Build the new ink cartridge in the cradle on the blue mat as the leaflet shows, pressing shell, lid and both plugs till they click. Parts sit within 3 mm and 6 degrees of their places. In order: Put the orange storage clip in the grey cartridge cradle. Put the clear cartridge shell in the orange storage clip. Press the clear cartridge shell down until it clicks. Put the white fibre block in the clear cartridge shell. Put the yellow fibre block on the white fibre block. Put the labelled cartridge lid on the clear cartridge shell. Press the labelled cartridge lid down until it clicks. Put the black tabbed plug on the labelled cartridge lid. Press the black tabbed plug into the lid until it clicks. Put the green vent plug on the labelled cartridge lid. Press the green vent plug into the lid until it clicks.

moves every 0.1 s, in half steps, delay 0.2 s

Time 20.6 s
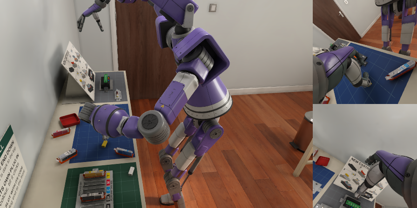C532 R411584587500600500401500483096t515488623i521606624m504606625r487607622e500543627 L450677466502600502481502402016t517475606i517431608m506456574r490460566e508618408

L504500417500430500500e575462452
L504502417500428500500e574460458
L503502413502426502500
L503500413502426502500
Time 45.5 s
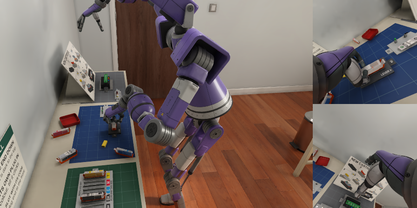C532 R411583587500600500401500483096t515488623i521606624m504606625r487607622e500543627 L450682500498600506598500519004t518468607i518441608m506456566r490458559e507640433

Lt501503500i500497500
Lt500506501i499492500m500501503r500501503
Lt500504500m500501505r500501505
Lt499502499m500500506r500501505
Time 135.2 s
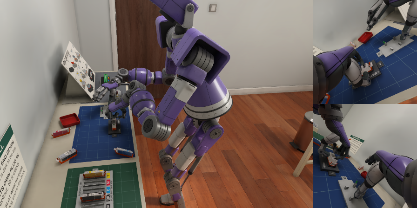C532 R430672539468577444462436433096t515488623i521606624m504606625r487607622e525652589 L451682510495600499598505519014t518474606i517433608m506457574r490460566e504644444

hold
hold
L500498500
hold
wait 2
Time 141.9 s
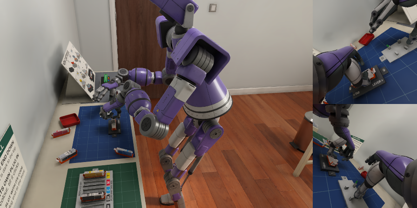C532 R430672539468577444462436433096t515488623i521606624m504606625r487607622e525652589 L445681509495600499598505519013t517473606i517433608m506457574r490460566e501642444

hold
L502500500
L502498500t501500500
L504498501
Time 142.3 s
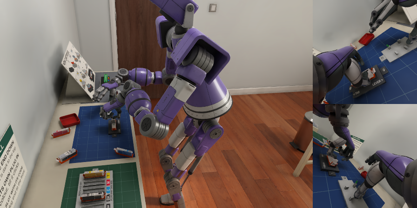C532 R430672539468577444462436433096t515488623i521606624m504606625r487607622e525652589 L445681509495600499598505519013t517473606i517433608m506457574r490460566e502642444

L508498501
L512498502
L516500503
L516502503
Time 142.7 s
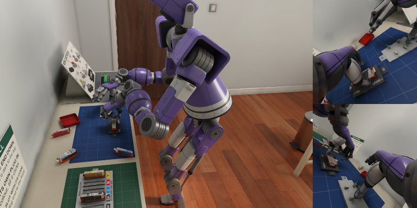C532 R430672539468577444462436433096t515488623i521606624m504606625r487607622e525652589 L446681509495600499598505519013t518473606i517433608m506457574r490460566e502643444

L514502502
L510502502
L508502501e498498498
L504502501
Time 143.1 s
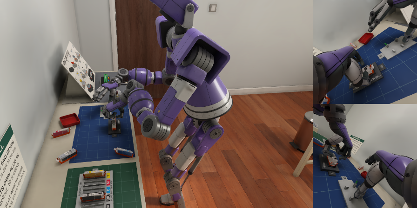C532 R430672539468577444462436433096t515488623i521606624m504606625r487607622e525652589 L449681509495600499598505519013t518473606i517433608m506457574r490460566e504644444

hold
hold
L502500500
L504500501
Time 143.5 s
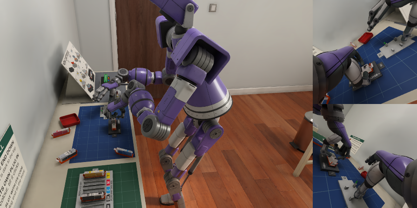C532 R430672539468577444462436433096t515488623i521606624m504606625r487607622e525652589 L450681510495600499598505519013t518473606i517433608m506457574r490460566e503643444

L506500501
hold
L504500501
hold
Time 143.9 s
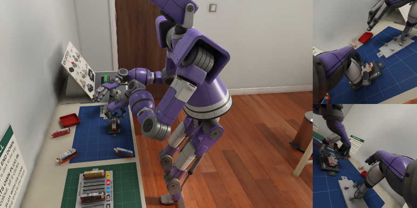C532 R430672539468577444462436433096t515488623i521606624m504606625r487607622e525652589 L451681510495600499598505519013t518473606i517433608m506457574r490460566e504643444

hold
hold
hold
L502500500
hold
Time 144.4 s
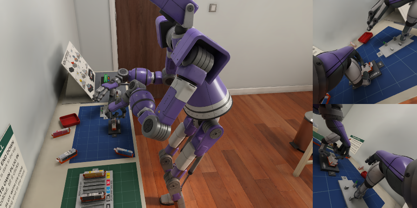C532 R430672539468577444462436433096t515488623i521606624m504606625r487607622e525652589 L451681510495600499598505519013t518473606i517433608m506457574r490460566e504644444

hold
hold
L498494500500504500500
L498488500500510500500
L496490501500522500500
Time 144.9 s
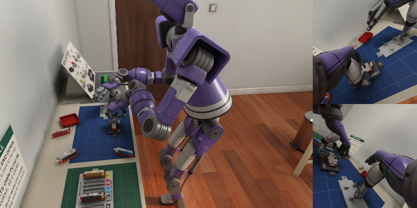C532 R430672539468577444462436433096t515488623i521606624m504606625r487607622e525652589 L451681510495600499598505518013t518473606i517433608m506457574r490460566e504643443

L495494503500536500500
L495498505500554500500e488468449
L495500505500566502500
L493500505500572500500
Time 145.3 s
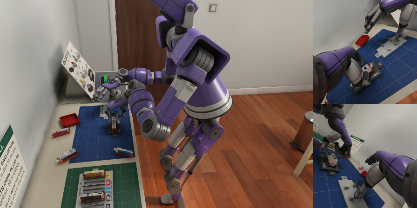C532 R430672539468577444462436433096t515488623i521606624m504606625r487607622e525652589 L450679510495600500600505499013t518473606i517433608m506457574r490460566e502639437

L493500505500576500500e475446443
L493498505502574500500
L493498505502572498500
L493498505502558498500
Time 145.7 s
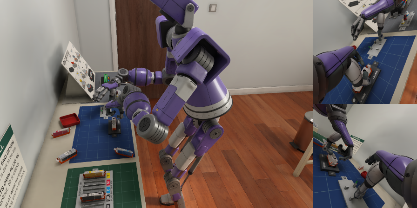C532 R430673539468577444462436433096t515488623i521606624m504606625r487607622e525652589 L449679512495600502585505448013t518473606i517433608m506457574r490460566e497629425

L493500503502544500500
L496506501500530500500
L498512502500516500500
L500510502
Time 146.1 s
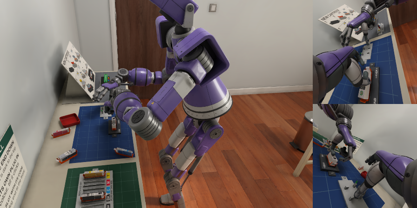C532 R430672539468577444462436433096t515488623i521606624m504606625r487607622e525652589 L448679512496600504559506420013t518473606i517433608m506457574r490460566e492620422

L499504504
hold
L497500504500498498500
L496500501500486498500
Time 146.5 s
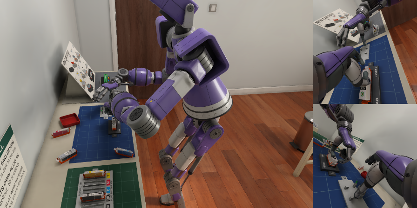C532 R430672539468577444462436433096t515488623i521606624m504606625r487607622e525652589 L448681513496600505556506417013t518473606i517433608m506457574r490460566e491621423

L496500499500472500500e513520506
L498500500500464502500
L496500499500464502500
L496500499500464500500
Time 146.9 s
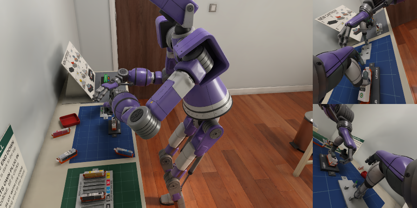C532 R430672539468577444462436433096t515488623i521606624m504606625r487607622e525652589 L447681513496600504569506428013t518473606i517433608m506457574r490460566e494624424

L494500497500462500500
L496500497500462500500
L496500497500464500500
L496500497500464502500
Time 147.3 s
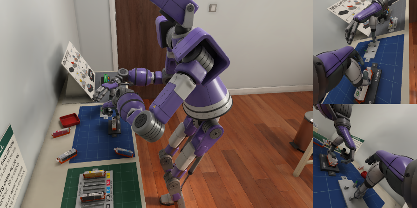C532 R430672539468577444462436433096t515488623i521606624m504606625r487607622e525652589 L446681513496600503584505446013t518473606i517433608m506457574r490460566e497631428

L496500497500462502500e506522525
L498500498498464500500
L498500498498464500500
L498500498500464500500
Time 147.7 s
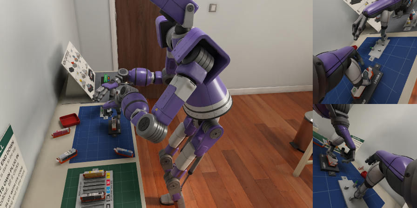C532 R430673539468577444462436433096t515488623i521606624m504606625r487607622e525652589 L445681512494600502595506471013t518473606i517433608m506457574r490460566e499636433

L498500498500466500500
L498500498500480500500
hold
hold
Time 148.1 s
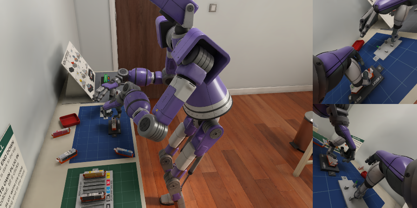C532 R430672539468577444462436433096t515488623i521606624m504606625r487607622e525652589 L445681512495600501600505495013t518473606i517433608m506457574r490460566e500640439

L500500500498500500500
hold
hold
L504500501500494500500
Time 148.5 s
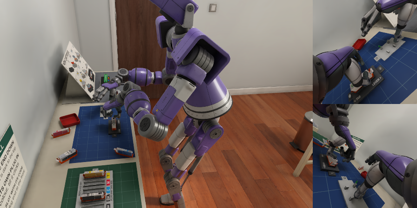C532 R430672539468577445462436433096t515488623i521606624m504606625r487607622e525652589 L445681511495600500600505496013t518473606i517433608m506457574r490460566e500640440

L510500502500488500500
L514502502500486500500
L512502502502486500500
L512502500500484500500
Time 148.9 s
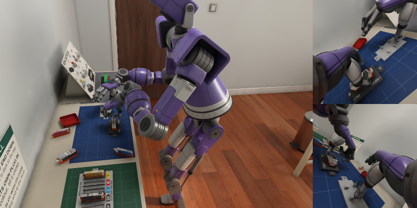C532 R430672539468577444462436433096t515488623i521606624m504606625r487607622e525652589 L446681512495600500600505501013t518473606i517433608m506457574r490460566e501641442

L512500500500484500500
L512500502500486500500
L510502502500488500500e500504510
L506502501
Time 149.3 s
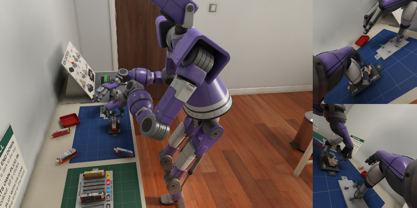C532 R430672539468577444462436433096t515488623i521606624m504606625r487607622e525652589 L449681512495600500599505513013t518473606i517433608m506457574r490460566e503643445

L502500500
hold
hold
L502500500
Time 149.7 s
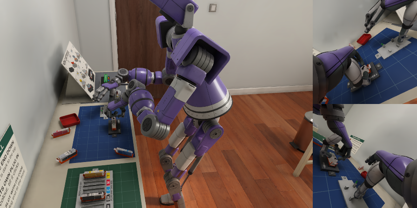C532 R430672539468577444462436433096t515488623i521606624m504606625r487607622e525652589 L450681512495600499598505517013t518473606i517433608m506457574r490460566e503643445

L504500501
hold
L502502500
hold
L502500500
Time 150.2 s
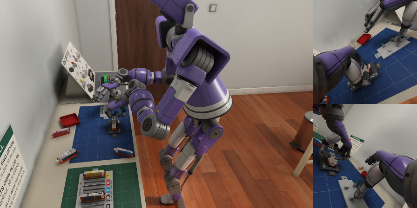C532 R430672539468577444462436433096t515488623i521606624m504606625r487607622e525652589 L450681512495600499598505517013t518473606i517433608m506457574r490460566e503644445

hold
L502500500
hold
hold
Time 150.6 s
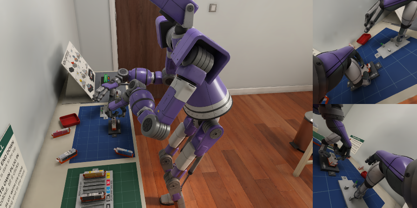C532 R430672539468577444462436433096t515488623i521606624m504606625r487607622e525652589 L451681512495600499598505516013t518473606i517433608m506457574r490460566e503644445

hold
hold
L502500500
hold
hold
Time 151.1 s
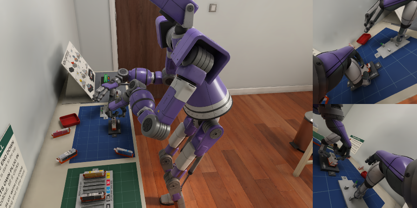C532 R430672539468577444462436433096t515488623i521606624m504606625r487607622e525652589 L451681512495600499598505516013t518473606i517433608m506457574r490460566e503644445

hold
hold
L496494499
L492488497
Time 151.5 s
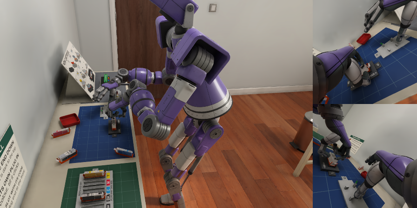C532 R430672539468577444462436433096t515488623i521606624m504606625r487607622e525652589 L451681512495600499598505516013t518473606i517433608m506457574r490460566e503644445

L491488492
L492492486500500502500
L489494482499498504500
L489498480499498506500
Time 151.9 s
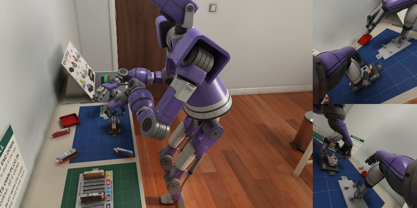C532 R430672539468577444462436433096t515488623i521606624m504606625r487607622e525652589 L449679511494600499598506516013t518473606i517433608m506457574r490460566e503643444

L492500486
hold
hold
hold
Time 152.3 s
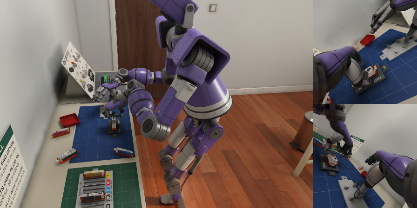C532 R430672539468577444462436433096t515488623i521606624m504606625r487607622e525652589 L448679508492600499598508517013t518473606i517433608m506457574r490460566e503643442

L498500502500494500500
L495500505500488498500
L492502509500480498500
L492502511501476496500
L492502511501476496500
